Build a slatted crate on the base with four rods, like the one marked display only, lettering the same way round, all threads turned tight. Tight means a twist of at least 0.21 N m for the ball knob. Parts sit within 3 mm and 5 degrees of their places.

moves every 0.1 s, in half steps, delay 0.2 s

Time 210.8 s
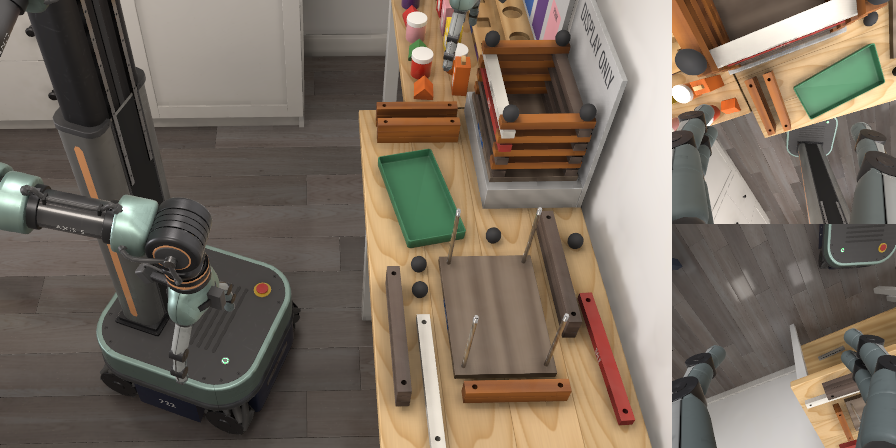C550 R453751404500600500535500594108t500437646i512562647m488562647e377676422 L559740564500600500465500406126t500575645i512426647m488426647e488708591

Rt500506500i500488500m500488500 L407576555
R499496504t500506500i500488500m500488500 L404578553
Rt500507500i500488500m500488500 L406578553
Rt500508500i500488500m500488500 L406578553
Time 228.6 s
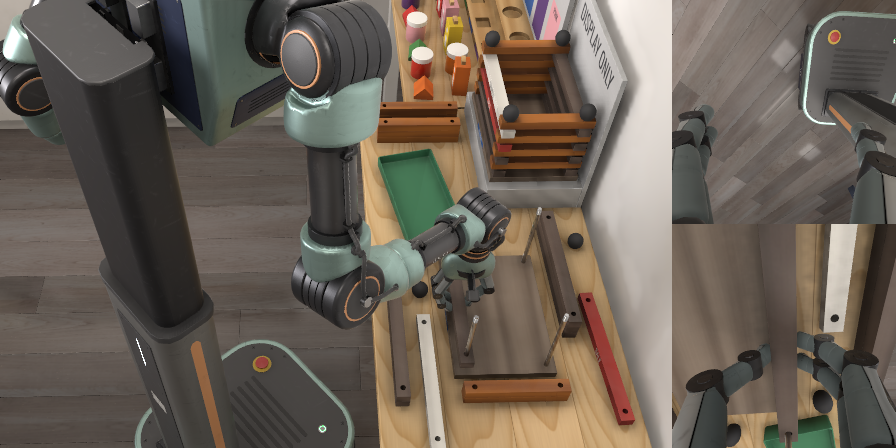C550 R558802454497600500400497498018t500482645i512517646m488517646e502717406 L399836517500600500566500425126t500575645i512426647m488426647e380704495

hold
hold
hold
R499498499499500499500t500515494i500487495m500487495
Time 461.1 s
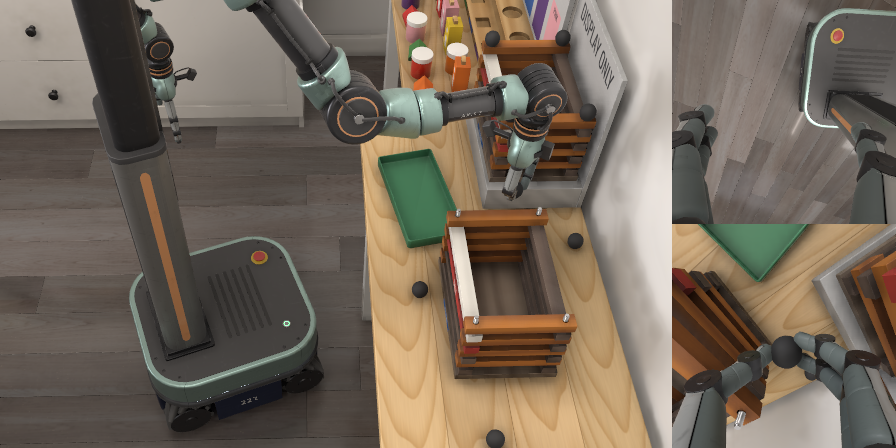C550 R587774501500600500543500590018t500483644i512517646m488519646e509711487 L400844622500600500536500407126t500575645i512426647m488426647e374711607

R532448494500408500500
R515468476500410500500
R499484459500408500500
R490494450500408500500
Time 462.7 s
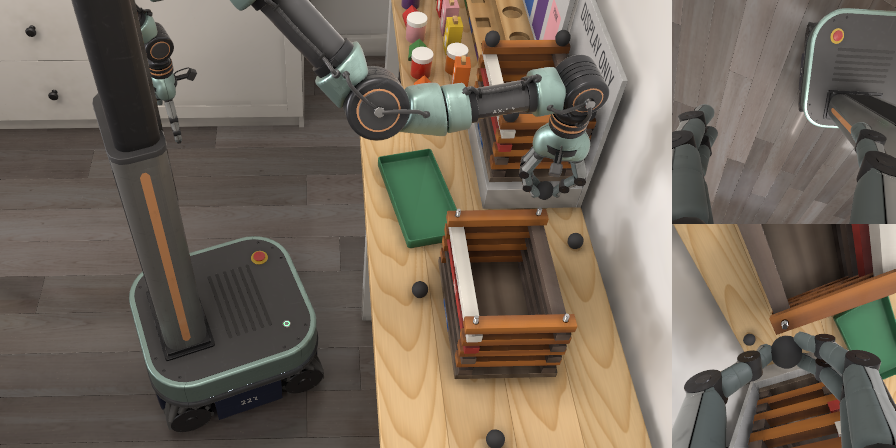C550 R595759486500600500404500528018t500483644i512517646m488519646e516703478 L400844622500600500536500407126t500575645i512426647m488426647e374711607

R495520488501478498500
R496518495
R496516498t500525488i500478490m500476490
R497516501500500500500
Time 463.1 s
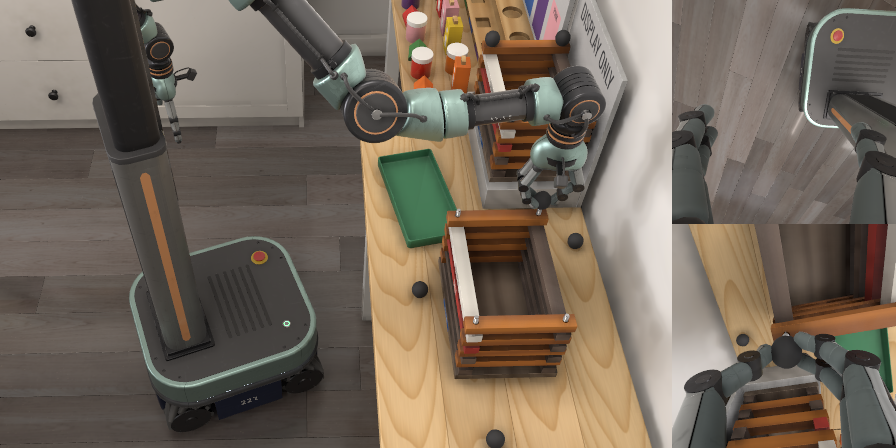C550 R594763483500600500400500509018t500483644i512517646m488519646e515703477 L400844622500600500536500407126t500575645i512426647m488426647e374711607

R497514501
R499508502
hold
hold
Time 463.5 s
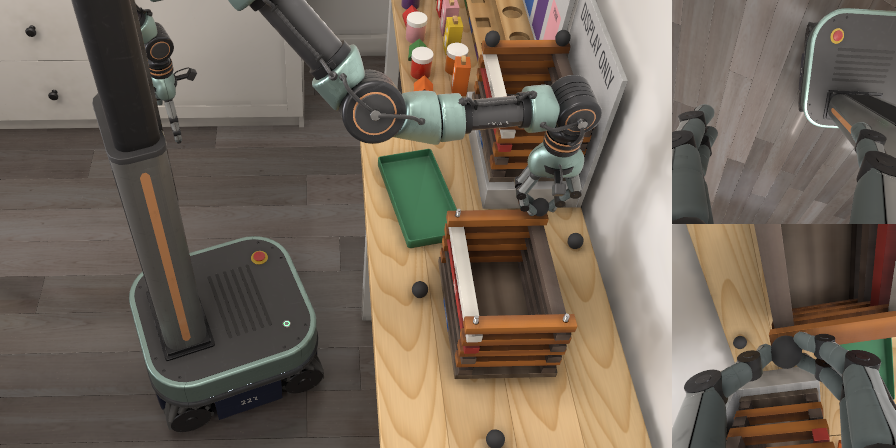C550 R594767483500600500400500508018t500482644i512517645m488518646e515704478 L400844622500600500536500407126t500575645i512426647m488426647e374711607

hold
R500502500500546500500
R498500499500594500500
R498500499500618500500
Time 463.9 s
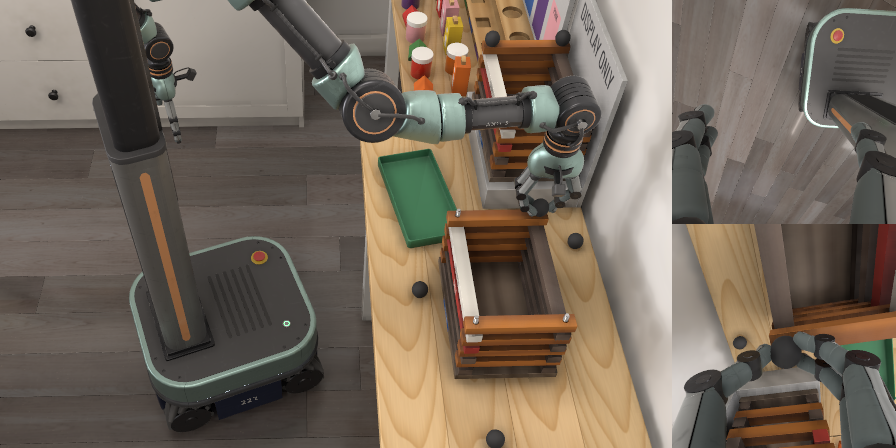C550 R594767483500600500400500508018t500482644i512517645m488518646e515704478 L399844622500600500536500407126t500575645i512426647m488426647e374711607

R498500499500622500500
R498500499500620500500
R498500499498618499500
R498500499498622499500
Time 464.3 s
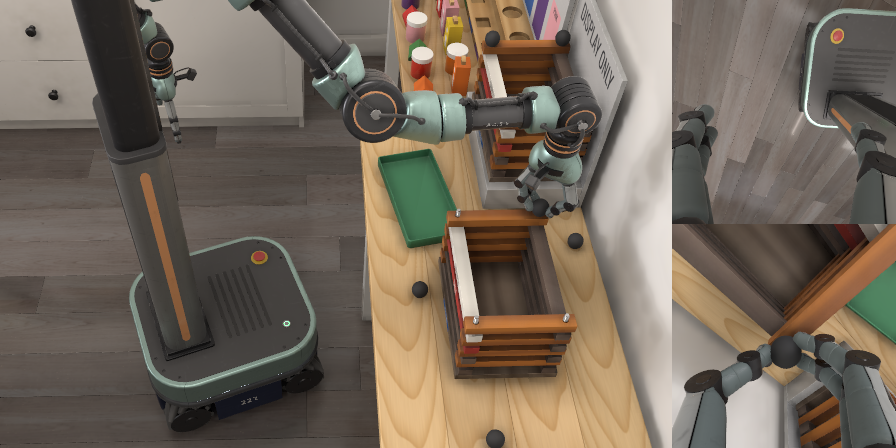C550 R594767482500600500431500573018t500482644i512517645m488518646e515704478 L400844622500600500536500407126t500575645i512426647m488426647e374711607

R496500498498618499500
R496500498500618500500
R496500498500620500500
R498500499500622500500
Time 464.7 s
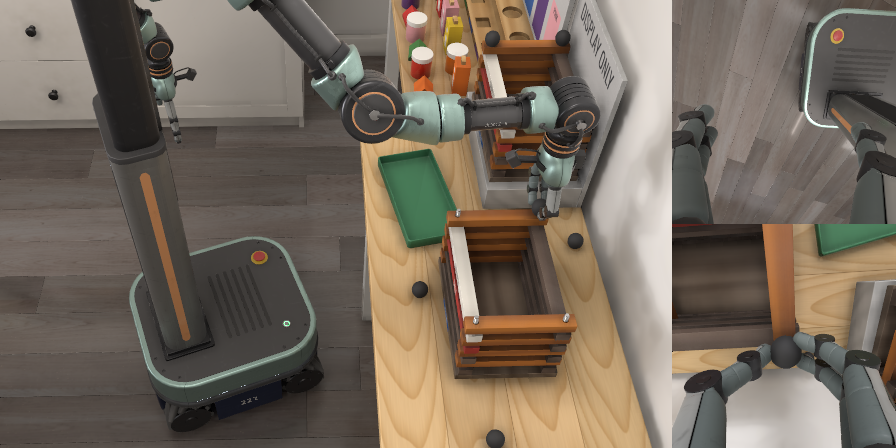C550 R594767482500600500509500600018t500482644i512517645m488518646e514704477 L399844622500600500536500407126t500575645i512426647m488426647e374711607

R497500501500620500500
R497500501500618500500
R497500501500618500500
R497500501500620500500
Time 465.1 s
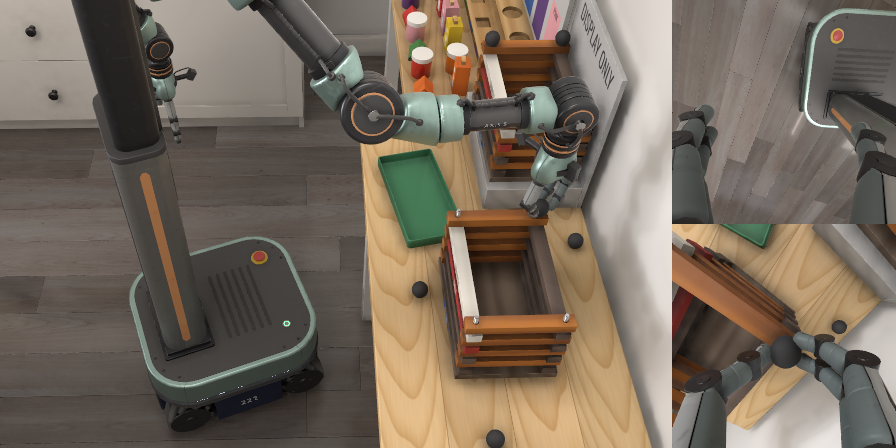C550 R593767483500600500581500559018t500482644i512517645m488518646e514704477 L399844622500600500536500407126t500575645i512426647m488426647e374711607

R497500501500620500500
R497500501500620500500
R497500501500622500500
R497500501500618500500
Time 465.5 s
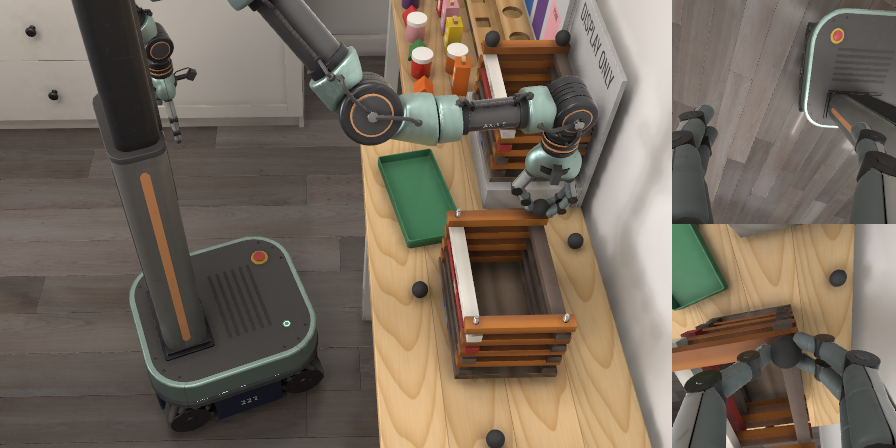C550 R593767483501600500598499480018t500482644i512517645m488518646e514705477 L400844622500600500536500407126t500575645i512426647m488426647e374711607

R499500502502620501500
R499500502502620501500
R499500502500622500500
R500500500500622500500
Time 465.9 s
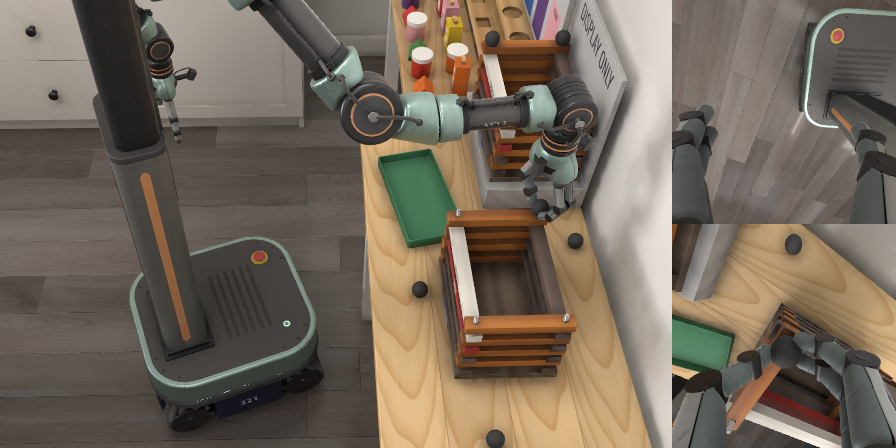C550 R593767483500600500540500408018t500482644i512517645m488518646e514704478 L400844622500600500536500407126t500575645i512426647m488426647e374711607

R500498500501622498500
R500498500501618498500
R500498500501618498500
R500498500501620498500
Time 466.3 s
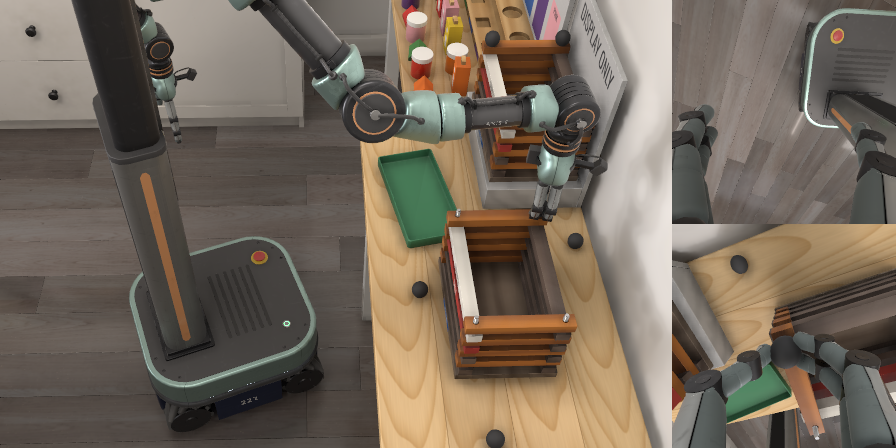C550 R594767483500600499466499406018t500482644i512516645m488518646e514704478 L400844622500600500536500407126t500575645i512426647m488426647e374711607

R498498499501612498500
R498498499500576500500
hold
hold
